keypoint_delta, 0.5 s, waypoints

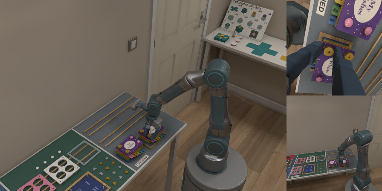R 75 1265 1286, -12 99 8, -81 -14 57, 30. Base. Camera 2148, 2 61 79, 100 -4 0

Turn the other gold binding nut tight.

R520426493521504485476495517 B500500500
